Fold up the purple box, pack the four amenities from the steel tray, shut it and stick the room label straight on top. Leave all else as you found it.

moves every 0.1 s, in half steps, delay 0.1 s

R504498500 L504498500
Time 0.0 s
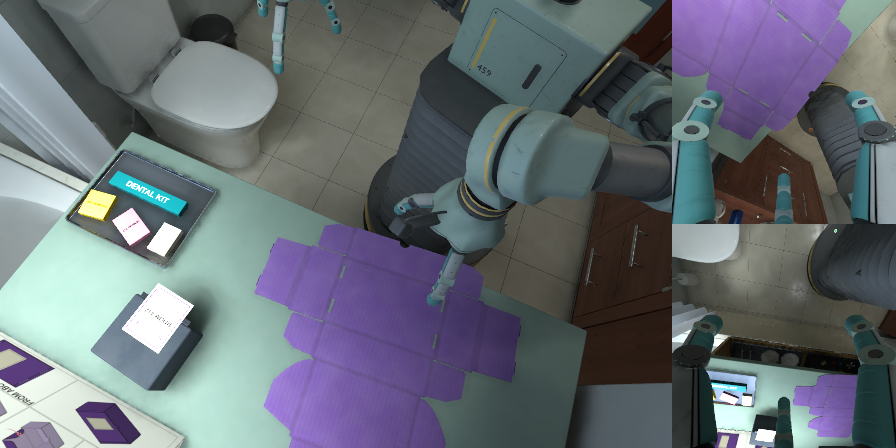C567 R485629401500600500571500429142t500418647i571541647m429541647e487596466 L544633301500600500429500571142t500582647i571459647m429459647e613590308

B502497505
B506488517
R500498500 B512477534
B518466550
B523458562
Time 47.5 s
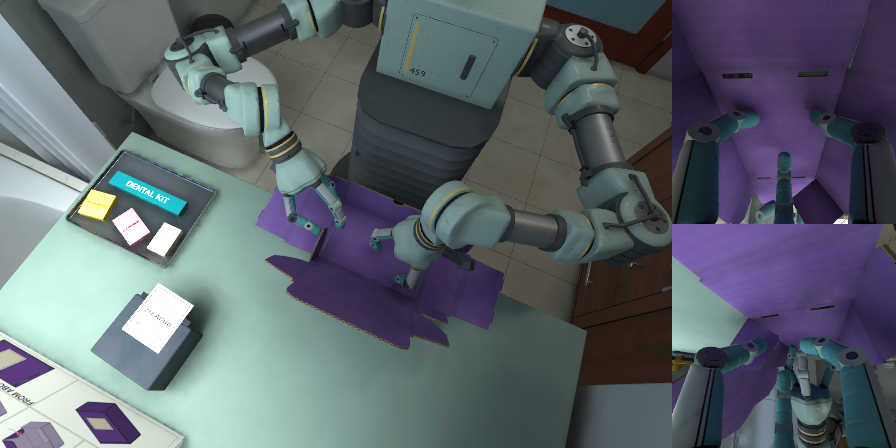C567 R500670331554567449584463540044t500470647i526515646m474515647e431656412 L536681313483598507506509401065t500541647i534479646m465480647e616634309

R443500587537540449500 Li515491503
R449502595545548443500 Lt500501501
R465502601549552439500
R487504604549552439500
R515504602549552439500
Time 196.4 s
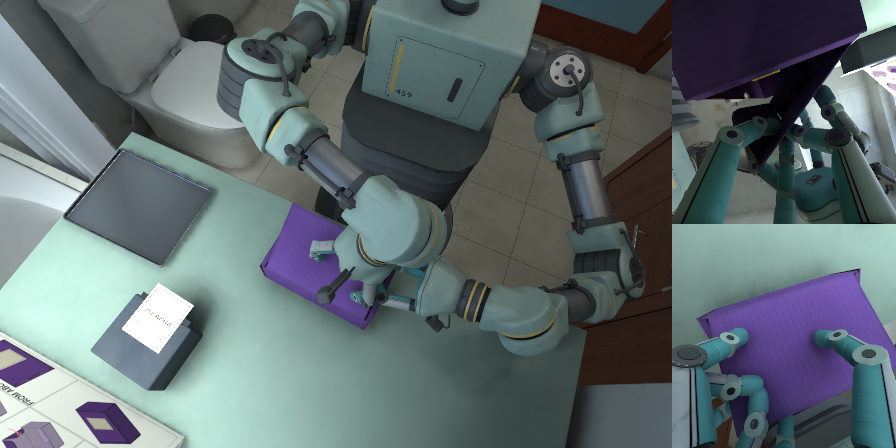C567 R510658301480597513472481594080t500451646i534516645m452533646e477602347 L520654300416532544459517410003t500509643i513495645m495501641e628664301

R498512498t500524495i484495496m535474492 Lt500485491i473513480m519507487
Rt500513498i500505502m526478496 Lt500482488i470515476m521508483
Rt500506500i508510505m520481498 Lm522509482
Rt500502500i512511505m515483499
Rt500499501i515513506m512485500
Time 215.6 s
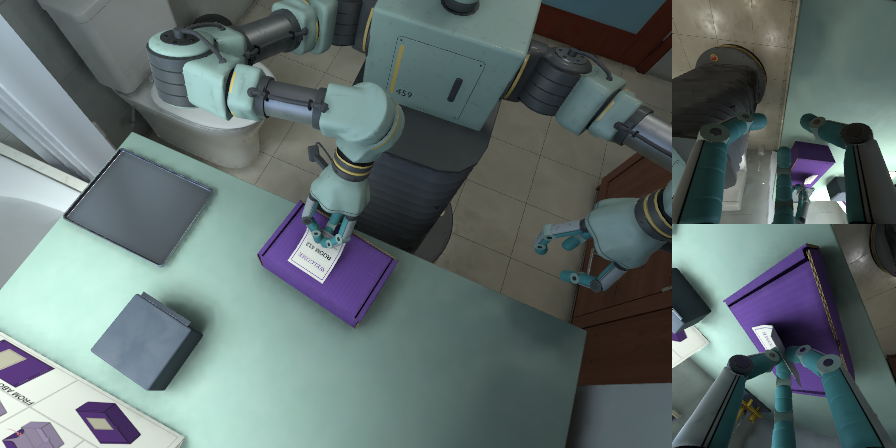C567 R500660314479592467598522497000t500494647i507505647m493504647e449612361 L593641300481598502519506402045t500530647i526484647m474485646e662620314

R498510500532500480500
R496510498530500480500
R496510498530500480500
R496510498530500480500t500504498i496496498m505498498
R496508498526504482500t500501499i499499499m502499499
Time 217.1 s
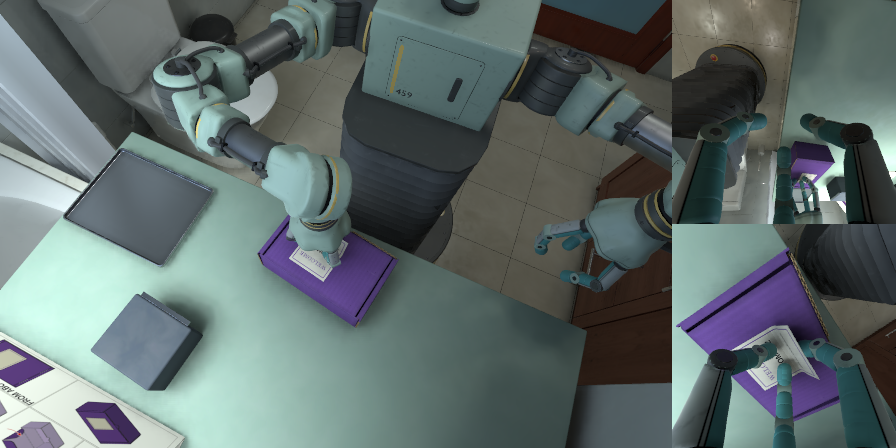C567 R500666313504600505600496493024t500482645i521512646m485509646e448620358 L593641300481598502519506402045t500530647i526484647m474485646e662620314

R498504504t500502500i496498499m504497499
Rt500505498i491495497m507495497
hold
Rt500503499m503498498
Rt500494503i502500503m492505503
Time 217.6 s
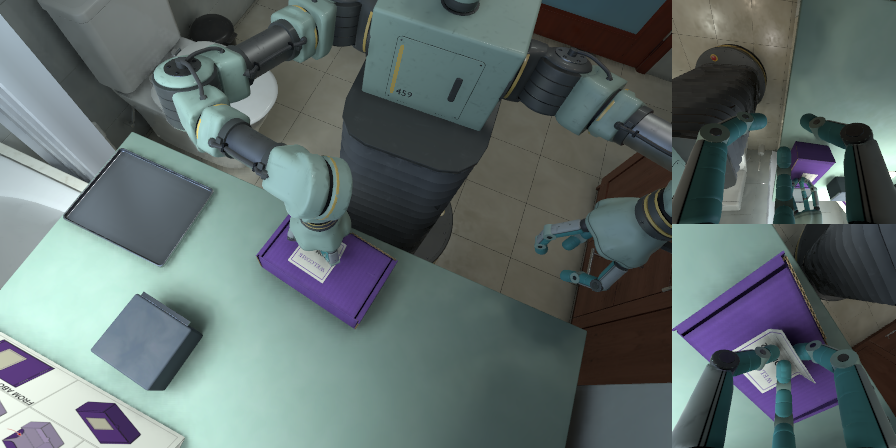C567 R500666313504600506600496493011t500486644i514509643m491505643e448621358 L593641300481598502519506402045t500530647i526484647m474485646e662620314

hold
R498502502502500498500t500492503i504502504m493504503
R498508502t500493503
Rt500493503m496502502
R498506504502500498500t500488503i504502501m492505502
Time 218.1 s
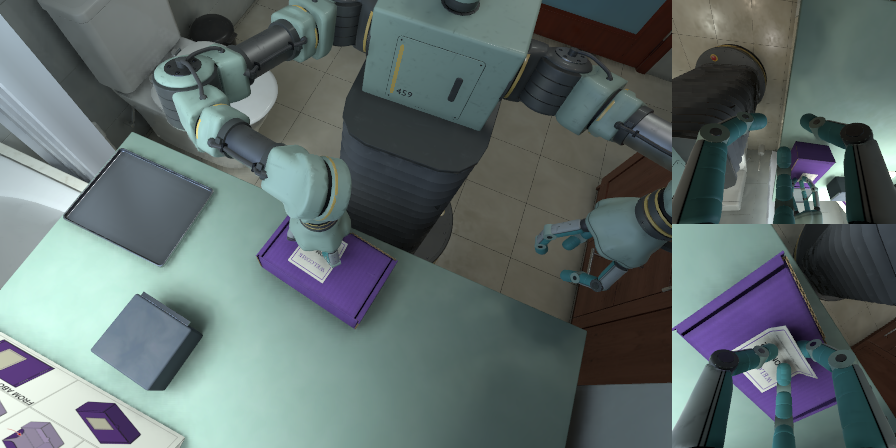C567 R500666313505600506600496493020t500484645i519511648m485508645e448621358 L593641300481598502519506402045t500530647i526484647m474485646e662620314

R504490512506500496500t500484503i506503500m489507502
R510472522508500496500t500482503i507504500m488507502
R521470536t500484503i508504500m489507502
R527476544i506504500m496502501
R523496538502500498500t500504500i503502499m502499500
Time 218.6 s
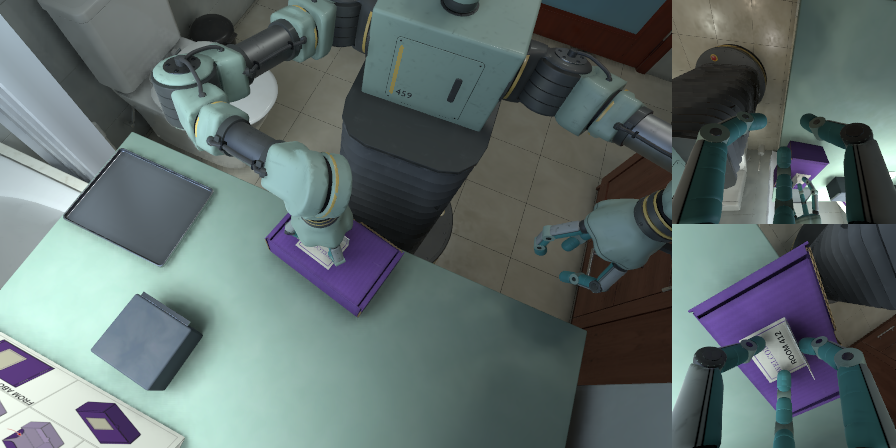C567 R502663317506599510600494493048t500465648i526515648m473516647e448619358 L593641300481598502519506402045t500530647i526484647m474485646e662620314

R514514526t500508499i500500499m504497500
R504524512i499500499
R500524504t500504499i497499499m502499499
R498516502i497499499
Ri497499500
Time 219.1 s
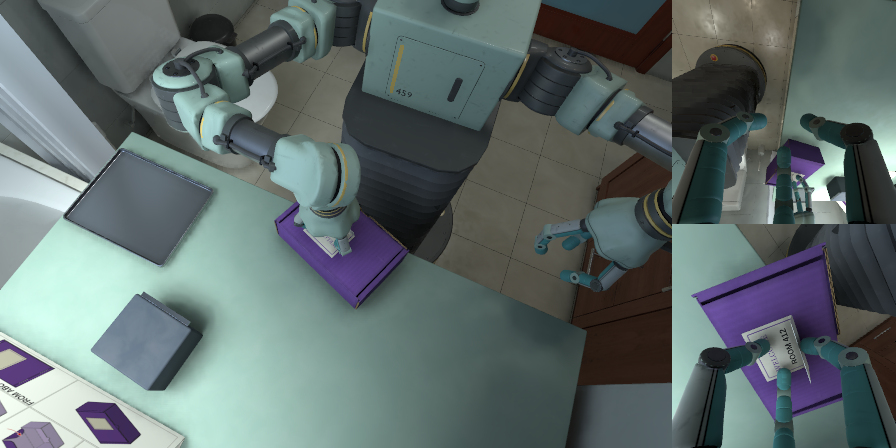C567 R504665320507599510600494493037t500474646i524514646m478513646e448621358 L593641301481598502519506402045t500530647i526484647m474485646e662620314

Rt500502499i498498499m504498499
Rt500505499i494496498m508495498
Rt500506498i494496497m508494497
hold
Rt500503500i496498498m502499499
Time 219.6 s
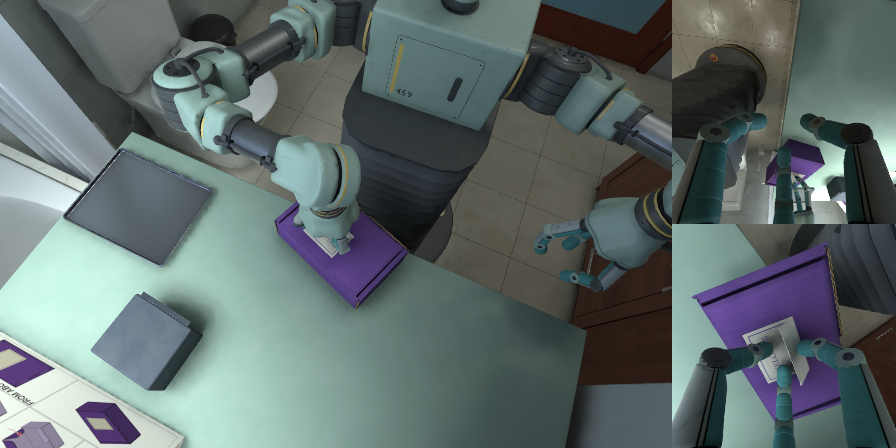C567 R504666320506599510600494493024t500480643i521512645m486508643e448622358 L593641300481598502519506402045t500530647i526484647m474485646e662620314

R502506502t500500501i497499499
Rt500498502i499500500m498501501 L492498500
R500506496500498498500i502501501m497502502 L458502491504504508500
R496506490500496498500t500497502m496502502 L418506479510508518500
R490508476500492498500t500496502i502501501m496503501 L384510470514512526500
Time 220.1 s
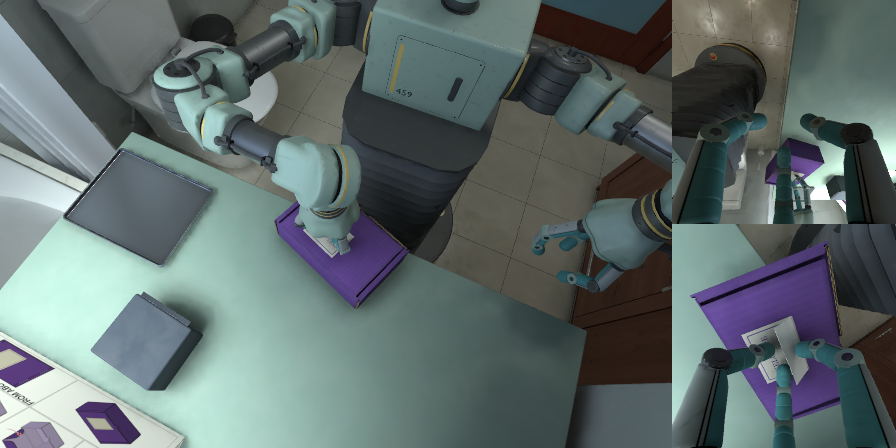C567 R504666319506599510600494493025t500480644i520512645m484509645e448622358 L588641299478597504517508402045t500530647i526484647m474485646e659621312

R483508464500488498500i502501501m495503501 L367512466516512530500
R477508450500486498500m497501502 L361512464516512530500
R471508444500484500500m496502502 L359512466516512532500
R469508438498482500500m495502502 L360512468516512532500
R469508440498482500500t500494503i501501501 L360516474516514532500
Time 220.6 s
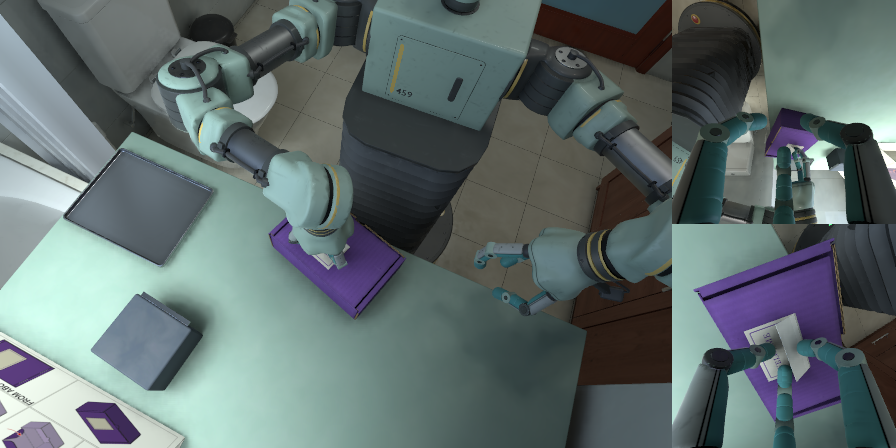C567 R500666310506599511600493503027t500481644i522513646m484511644e451619356 L559644292459589519505523403045t500530647i526484647m474485646e641628301

R475508448498484500500 L358518478514514532500
R479508460500488500500 L358522486516514532500
R486508474500492500500i501500500 L358528494516512532500
L360534502516512530500
L368548512514512530500
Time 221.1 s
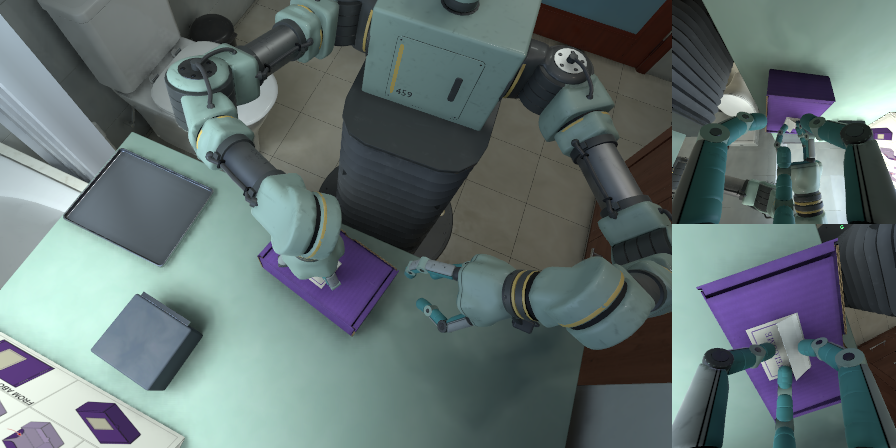C567 R497666303506599511599493510029t500480644i523514646m482512645e454617354 L532649290444576533490533406045t500530647i526484647m474485646e622639296

Rt500495503m498500502 L380558520514512530500
L416550517510508522500
Rt500495502 L452532513506504514500
Rt500494502m496500501
hold
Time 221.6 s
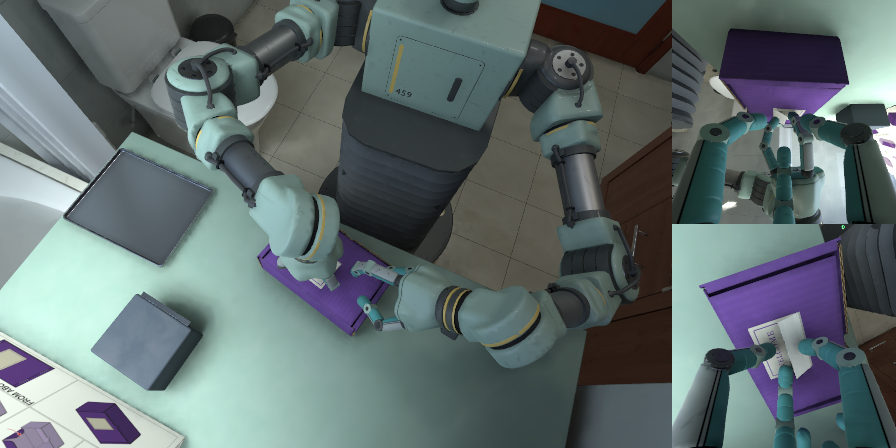C567 R497666303506599511599493510029t500480644i523514646m483512645e454617354 L518656293437567540482537409045t500530647i526484647m474485646e611650295

hold
Rt500496502m498499501
L500500500
Rt500494502m495501501 L500516500500508500500
L500534500500516500500
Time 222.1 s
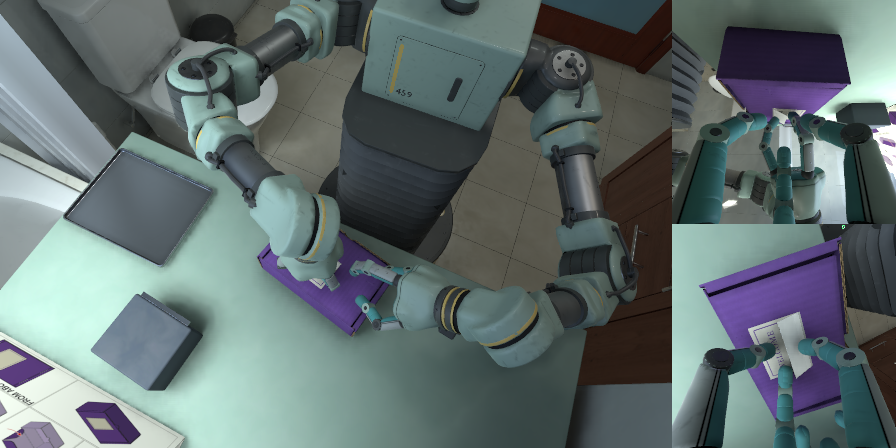C567 R497666303506599511599493510029t500480644i523514646m483512645e454617354 L518657293437567540481537409045t500530647i526484647m474485646e611650295

Rt500496502m498499501 L500542502500516500500
L500538502500512500500
R498502500t500495502i498499499m497500501 L500528502
R498498502500502500500i498499500 L500518502
R498496506500512500500t500493502i500499500m495501501 L500510502
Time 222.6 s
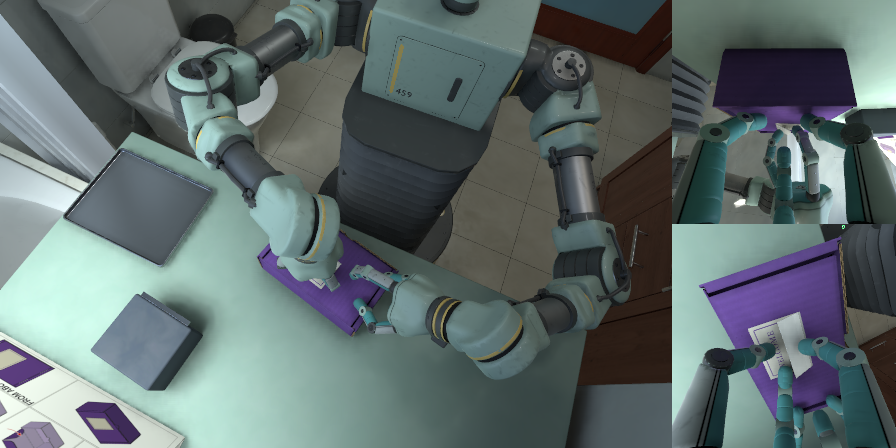C567 R497666303506599511599493510030t500480644i523513646m482512645e454617354 L518663293440567544474537411044t500529647i526484647m474485646e611652296

R498494512500524500500t500489502i504502500m492503501 Lt500501500
R500492518500536500500t500488502i506504500m490505501 L500506504
R502492520500540500500t500490501i506504500m492504501 Lt500503501
R504492520500530500500t500492501
R508494518t500497500 Lt500504501i500501499
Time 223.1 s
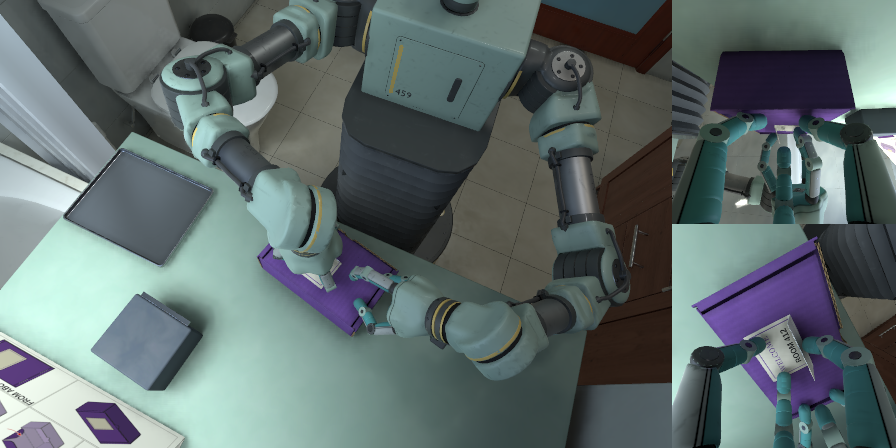C567 R497665306507599510599494489052t500465646i529517646m471517646e452618356 L518664292440567544474536410043t500528646i526484647m474485646e611653296

R510496518t500500501
R512496518t500501500 Lt500505501
Rt500501500 Lt500505502
hold
Lt500506502
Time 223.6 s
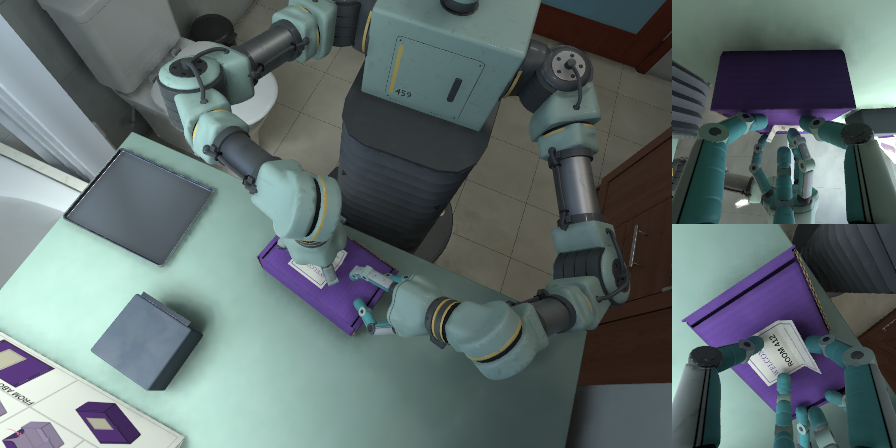C567 R499664308508599509599494488052t500466647i530517646m471517646e451619356 L518664293440567544474536410043t500528646i526485646m474485646e611653296

Lt500506502
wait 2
R512494520t500501500i499499500m501500500 Lt500507502
R523488536t500504499i495497499m506497499
R529488544t500503500i498499500m503499500
R527492542t500502500i498499500m502499500
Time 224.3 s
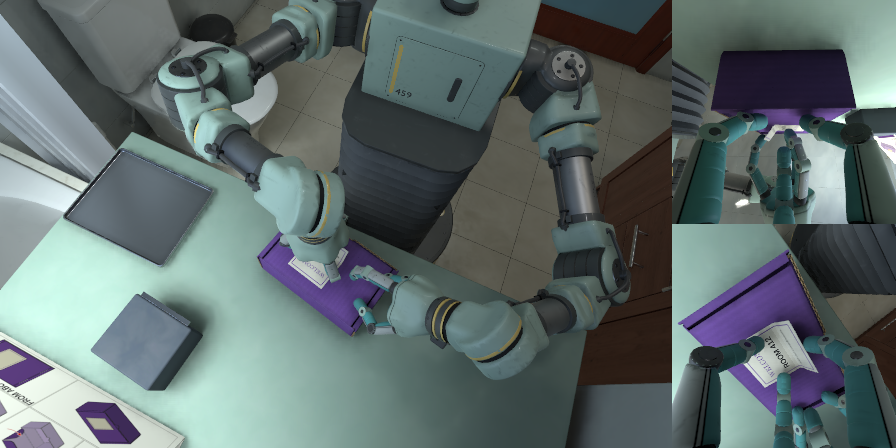C567 R501663312508599509599494488046t500469646i527516646m474515646e450619357 L518664293440567544474536410043t500529646i526485646m474485646e611653296

R522502534t500505499i494497498m506497498 Lt500508502
R518510526t500501500i499499500m501499500
R514514518t500504499i495497499m505497499
R510518514t500499501i502501502m497501502e500526494 Lt500508502
R506518508i502501501m497501501 Lt500508503
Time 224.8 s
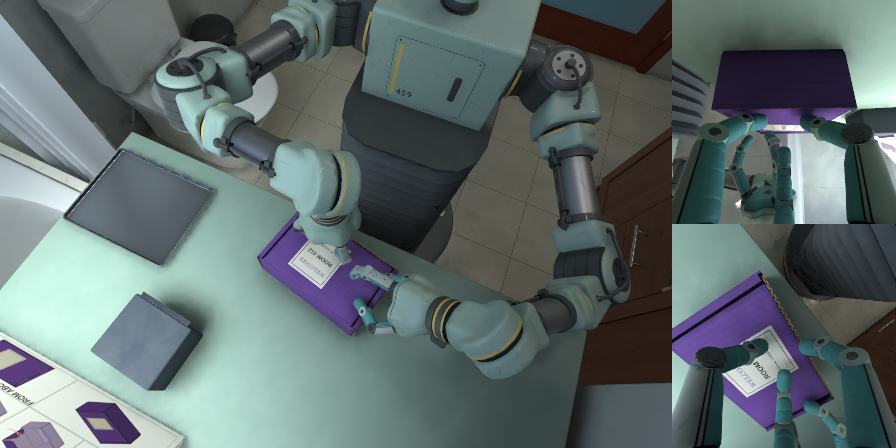C567 R505665316508599509599494488038t500472646i523514646m477513646e450621357 L518663293440567544474536410044t500529646i526485646m474485646e611653296

R502516506t500498501
R502512504
Rm498501500
Rt500498501m498502501 Lt500508502
hold
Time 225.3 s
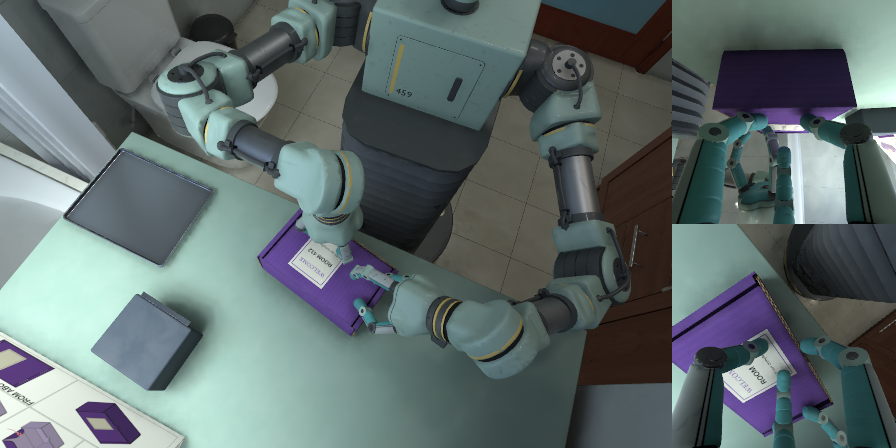C567 R505666317507599509599494488042t500471646i526515646m475514646e450622357 L519663293440567544474536410044t500529647i526485646m474485646e611653296

Lt500509502
Rm497502501
Rt500497501
hold
Rt500497502m496503502
hold
Rt500497502
hold
R500510502t500496502 Lt500510501
R500500502m496503502
R498488500
R492474492m496503501
R484464480t500497501
R465468454t500501499m501499499 Lt500510503
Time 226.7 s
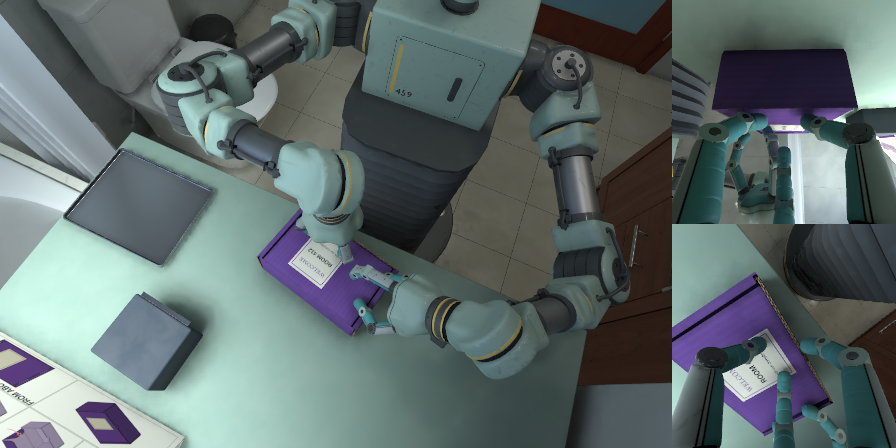C567 R505664316507599509599494488048t500468648i526515646m472517648e450620357 L518664293440567544474536411044t500530646i526485646m474485646e611653296

R449480433t500502498m502498499
R449498435t500502499m503498499
R459510449 Lt500509503
R476512472t500501500
Lt500509503
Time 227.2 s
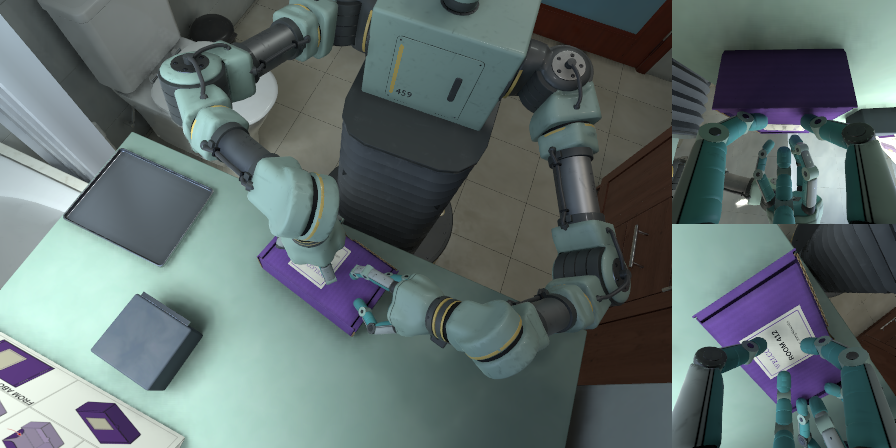C567 R497662305508599510599493488044t500470647i526515646m474515647e452617356 L518663293440567544474536410044t500530646i526485646m474485646e611653296

R496502498
hold
hold
R498510498490500506500
R496520496482500512500
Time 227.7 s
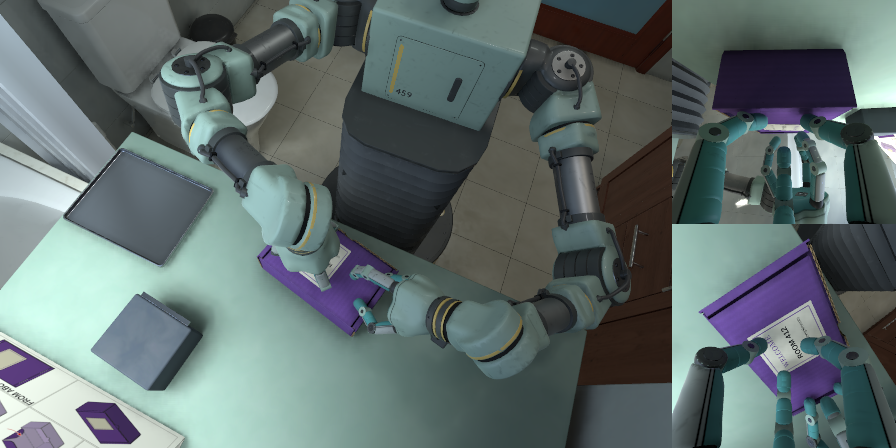C567 R496663304507599509599494488044t500470647i526515646m474515647e452617356 L519663293440567544474536410044t500530647i526485646m474485646e611653296

R496526496482500512500
R498524498 Lt500508502
R498516500
hold
hold
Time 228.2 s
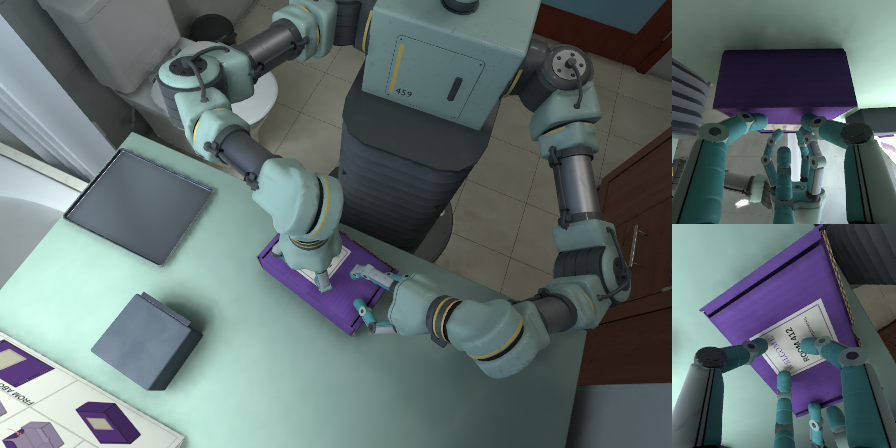C567 R495666304501600500599499488043t500471646i526515646m474516646e451619357 L519663293440567544474536410044t500530647i526485646m474485646e611653296

R498514500502500500500
Rt500499501 Lt500507501
Rt500498501m499499501
hold
Rm499498501
Lt500506502
hold
R498510500 L500504500
R498498500 L500490502
R498478502t500493501i504502500m494501501 L500472502t500511501i504497500m496497500
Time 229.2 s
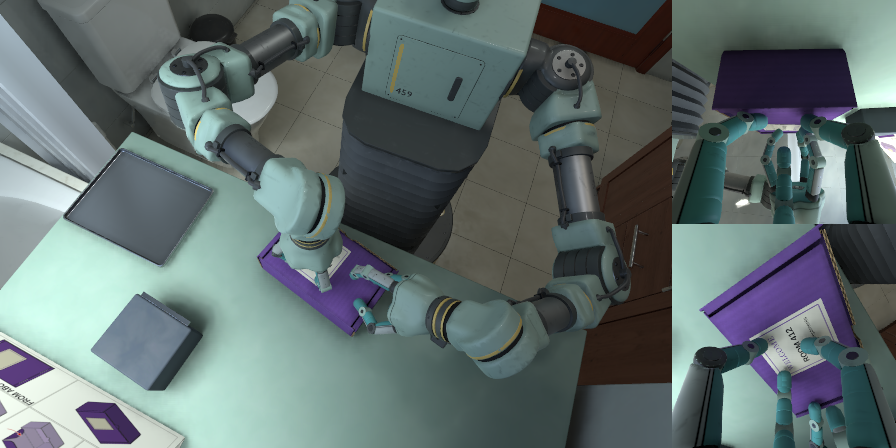C567 R496665304501600501599499488044t500470646i526515646m475515646e451619356 L519663293440567544474536411045t500531647i526485646m474485646e611653296

R494446512t500482501i511507500m485506501 L510440502t500521500i511493500m489493500
R490410528m484507500 L526408504e504450494
R477390552t500493500m492505500 L558396511t500504499
R461390571t500501499m499502499 L586400515500500498500t500496500i503498500
R447398583496496498500 L606412516496496492500t500494500m499500500
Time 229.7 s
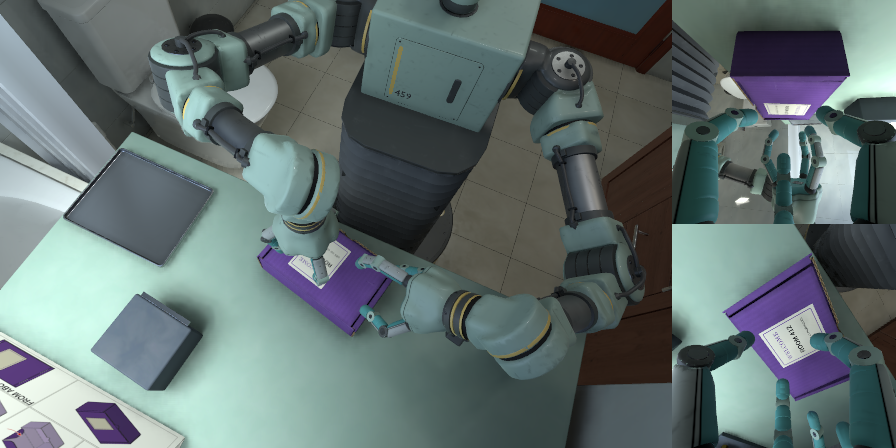C567 R491649310501600501599499488071t500456647i537522647m461521647e449609362 L527647293441567544475537410071t500545647i537479646m463478646e614645295

R437410591492490498500i501500500m502500500 L614424516492494486500
R429426599490486496500 L620436518486490478500
R422444607488482496500 L624448520482486470500
R418464613486480496500 L630462522480484466500
R416480617486480496500 L632476522477482464500
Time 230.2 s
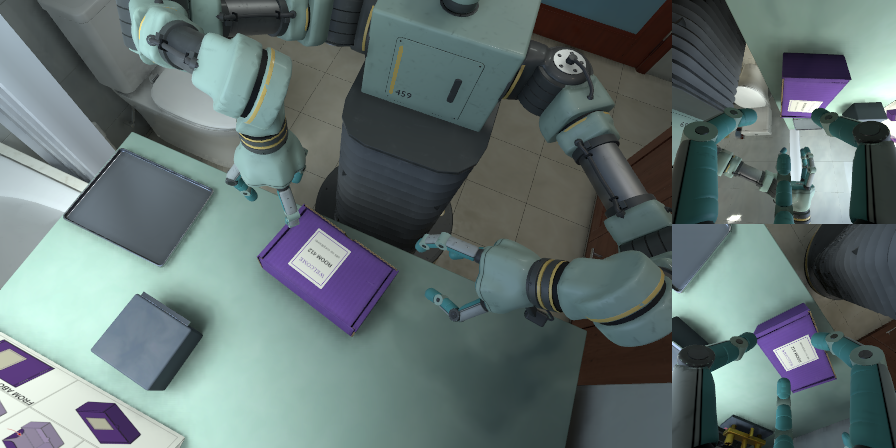C567 R477637329504600493600496498070t500457646i537522646m463521647e435603382 L551637296449580532488530405070t500543647i537478646m463479647e632632298

R416490619486480496500 L634486520477482462500
R416496619486480496500 L636492520477482462500
R416498617486480496500 L636494520477482462500
R420500613486480496500 L636496520477482462500
R441498583 L636496522477482462500
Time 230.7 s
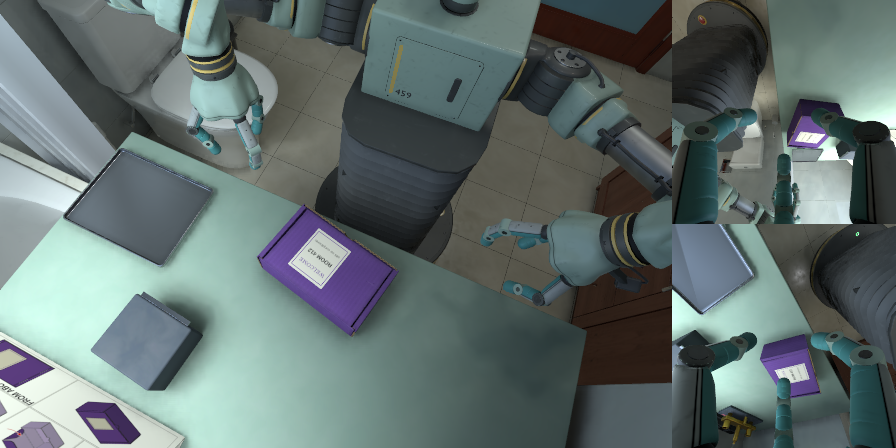C567 R462637349508598485599494511070t500457646i537522646m463521647e421609410 L575636299466593515504517402070t500543647i537478646m463479647e650622307

R467500550494492498500 L628498520477484464500
L596498515484488474500
hold
hold
L506498502
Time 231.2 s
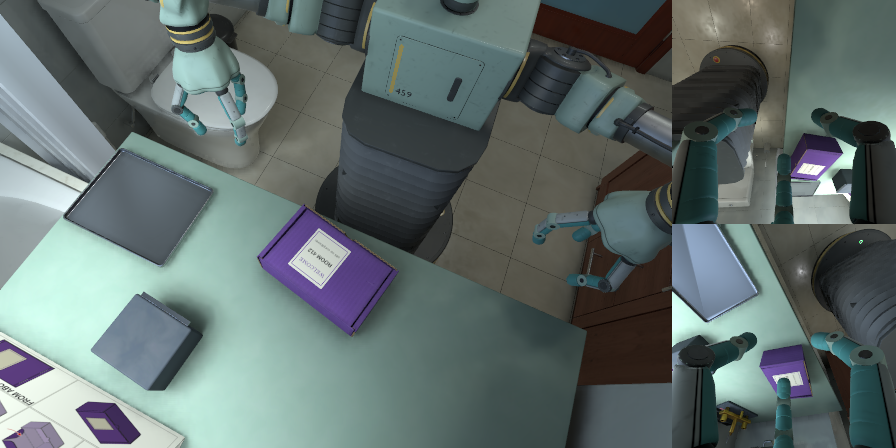C567 R458637355509598482599493515070t500457646i537522646m463521647e419612418 L593636301480598503513506401070t500543647i537478646m463479647e661617315

hold
hold
hold
hold
hold
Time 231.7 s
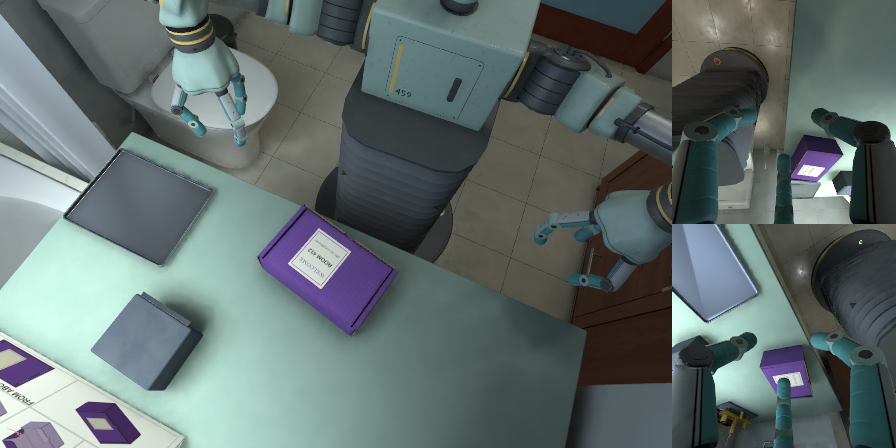C567 R458637355509598482599493514070t500457646i537522646m463521647e419612418 L593636301481598503513506401070t500543647i537478646m463479647e661616315

hold
hold
hold
hold
hold
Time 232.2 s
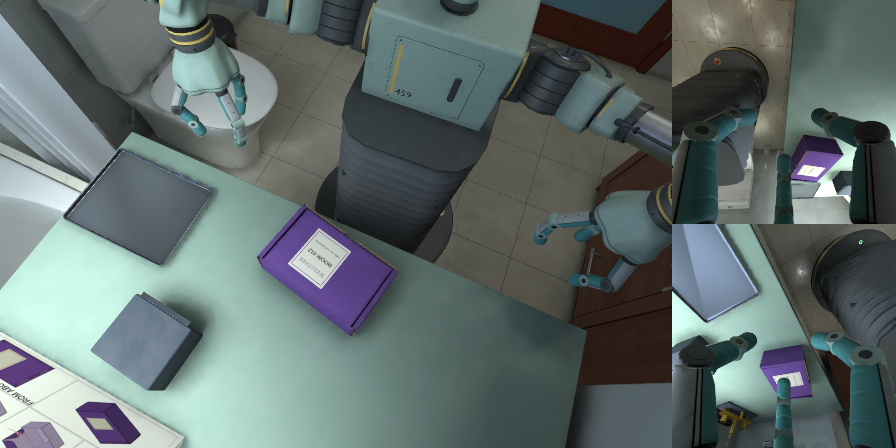C567 R458637355509598482599493514070t500457646i537522646m463521647e419612418 L593636301481598503513506401070t500543647i537478646m463479647e661616315

hold
hold
hold
hold
hold
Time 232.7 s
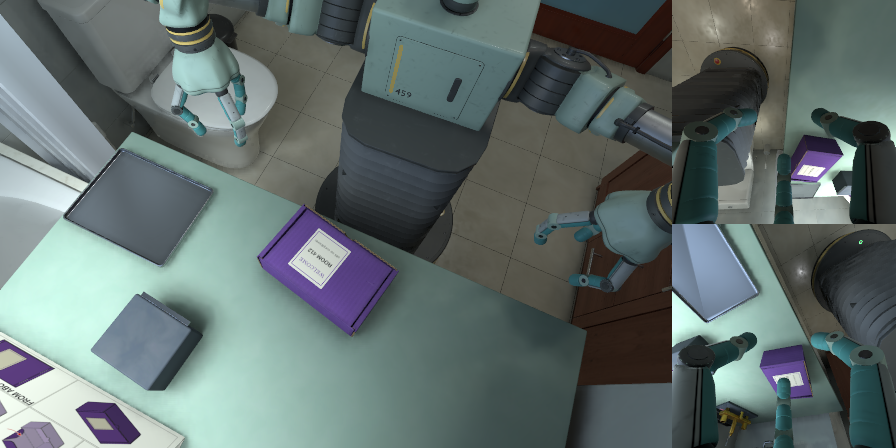C567 R458637355509598482599493514070t500457646i537522646m463521647e419612418 L593636301481598503513506401070t500543647i537478646m463479647e661616315

done
